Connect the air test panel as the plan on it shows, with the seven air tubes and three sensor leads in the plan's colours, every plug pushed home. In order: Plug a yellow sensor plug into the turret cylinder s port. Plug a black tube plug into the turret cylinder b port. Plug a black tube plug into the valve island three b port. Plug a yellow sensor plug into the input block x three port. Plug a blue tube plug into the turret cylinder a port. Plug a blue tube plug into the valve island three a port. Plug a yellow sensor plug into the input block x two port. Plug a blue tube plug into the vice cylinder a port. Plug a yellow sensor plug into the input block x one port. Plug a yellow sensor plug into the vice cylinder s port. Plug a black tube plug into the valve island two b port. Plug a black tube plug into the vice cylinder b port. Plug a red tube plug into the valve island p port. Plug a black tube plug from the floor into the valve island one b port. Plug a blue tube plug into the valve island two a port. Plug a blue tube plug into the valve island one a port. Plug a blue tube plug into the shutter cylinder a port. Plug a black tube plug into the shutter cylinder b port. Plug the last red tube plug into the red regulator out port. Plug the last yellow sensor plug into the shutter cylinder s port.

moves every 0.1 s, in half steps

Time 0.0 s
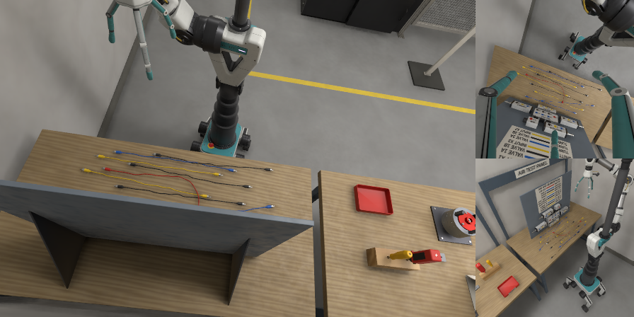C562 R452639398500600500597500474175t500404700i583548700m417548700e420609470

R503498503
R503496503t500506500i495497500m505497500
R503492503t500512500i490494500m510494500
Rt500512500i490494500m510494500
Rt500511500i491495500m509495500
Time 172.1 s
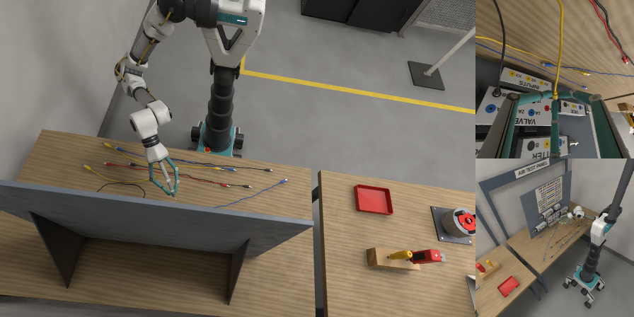C562 R467754335535568436592464513013t500489699i509508698m487508699e412733463

R464516490500546500500
R466524483500544500500
R470536475500540500500
R470546469500538500500
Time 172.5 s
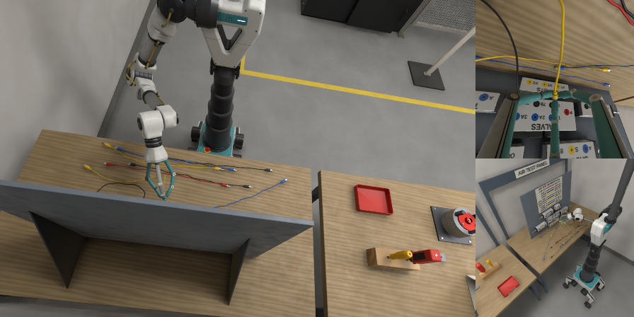C562 R458758331516568429592463485013t500489699i509508698m487508699e422740465

R474554462500536500500
R477560457500534500500
R482562453500530500500
R485560456498526501500
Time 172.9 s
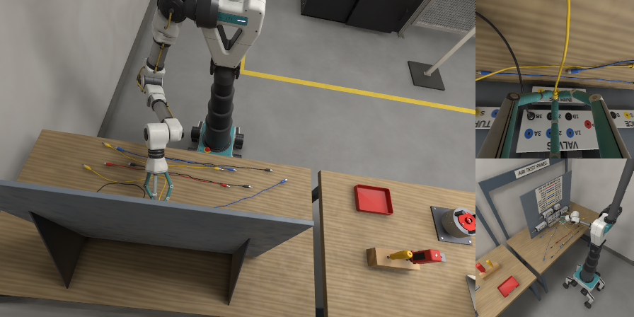C562 R453767325503568427588463469013t500489699i509508698m487508699e433744462

R488548466498520501500
R492534477501516502500
R496518487
hold
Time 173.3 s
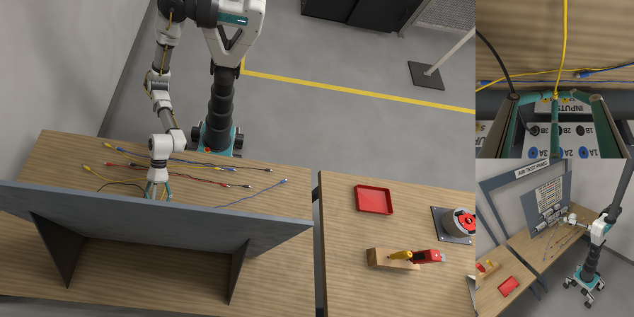C562 R450776319494569427583463458013t500489699i509508698m487508699e439745458

R502502499498502501500
hold
hold
hold
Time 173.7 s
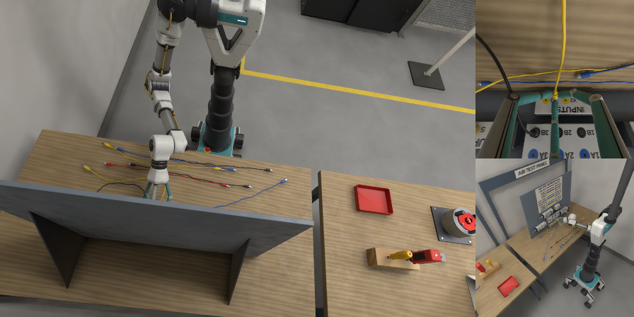C562 R450776318493568427583463458013t500489699i509508698m487508699e440746459

hold
R486498494502498499500
R470500488
R459502479502498499500
R464504477502498499500
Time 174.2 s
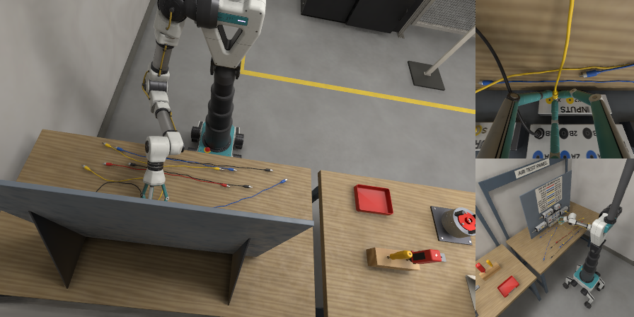C562 R446777316494569428583463458013t500489699i509508698m487508699e437744457

R477500477
R490498480
R498498484
R500496485
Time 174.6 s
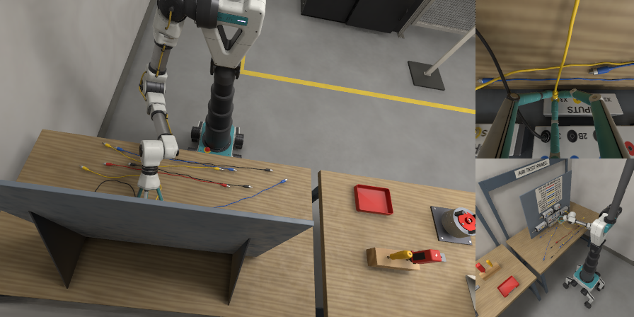C562 R443777313494569428583463458013t500489699i509508698m487508699e435743453

R501496487
R501496489
R501496489
R502494487
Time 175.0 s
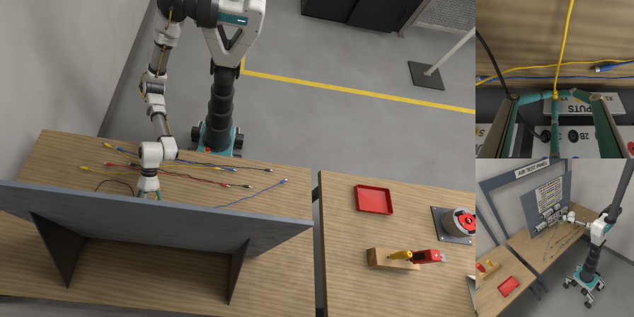C562 R443777311494569428583464458013t500489700i510507698m487508699e436743452

hold
hold
hold
hold
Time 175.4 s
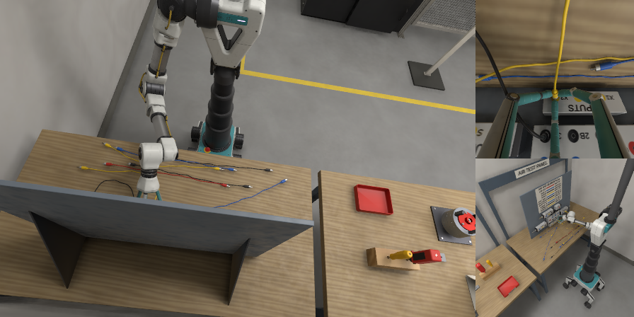C562 R443777310494570428583464458013t500489700i511506698m487508699e436742451

hold
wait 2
Rt500491500i506504502m497501500
Rt500489500i508504502
Rt500489500i508505502m497501500
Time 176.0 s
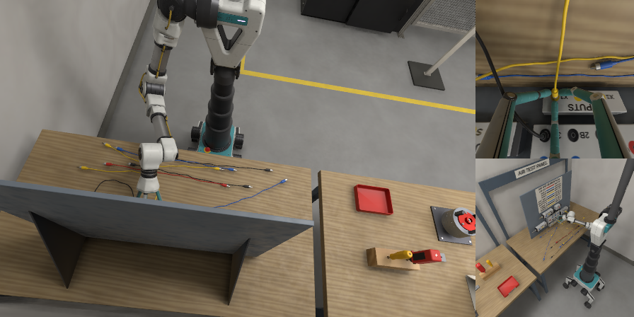C562 R443777309494569428583463458022t500481699i515509699m485508699e436742450

Rt500498500i503502500
R501500504498500501500t500502500i499500500m497502501
R502502506492500502500t500503500
R501504512482500503500m497502501
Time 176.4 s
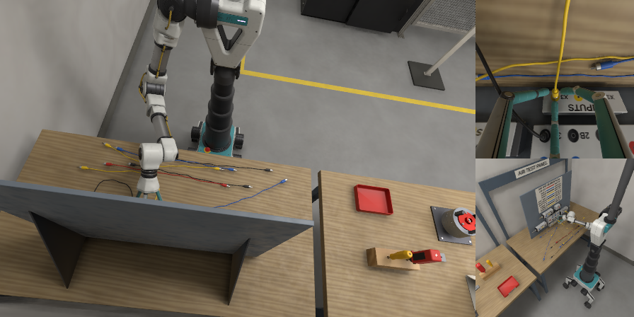C562 R443777309494568427583463459026t500480699i518510700m485509699e436743451

R503508518471502502500
R504512522463502502500
R505514524459502503500m500499500
R505514524460502505500m501499500
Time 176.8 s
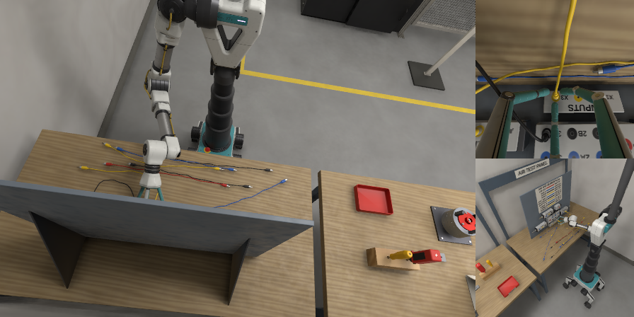C562 R443778311492554416583457465027t500481699i517510700m482510700e441746462

R506512521464500504500
R505510517470500504500
R504506513478500502500
R503504510486500502500
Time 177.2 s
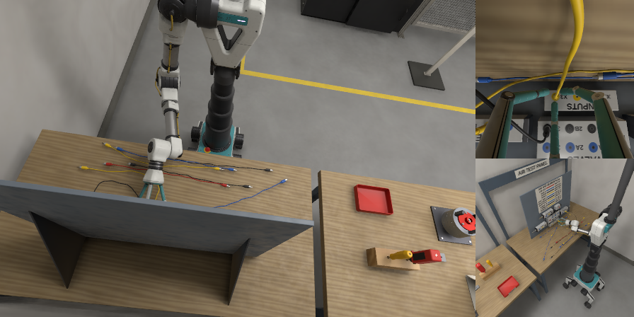C562 R443779313491538408584454473026t500481699i517510700m483509700e452750471

hold
hold
hold
hold
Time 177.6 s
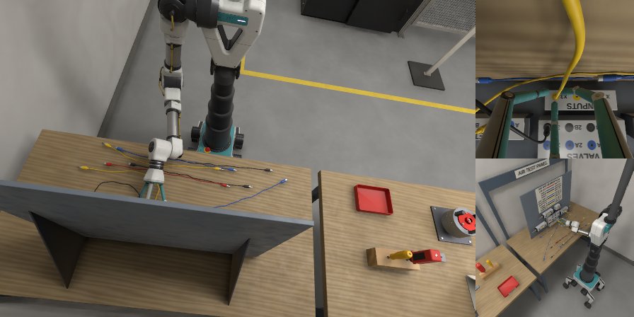C562 R443779314491534407585453475026t500481699i517510700m483509700e454750472

Rt500514498i483490494m517490494
hold
Rt500514498i484491494m517491494
Rt500513497i483491493m518492492
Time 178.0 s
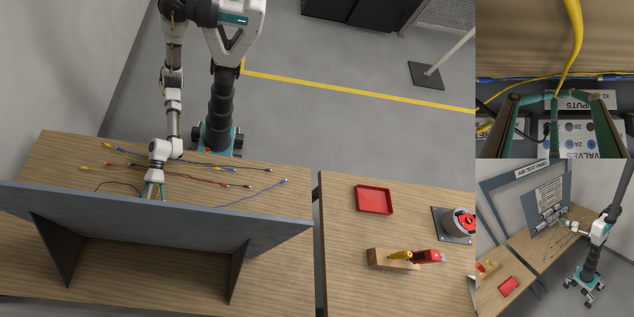C562 R443779314491534406585453475004t500493699i508504697m492504697e455750472

Rt500514496i483491492
hold
Ri482490491
Rt500511496
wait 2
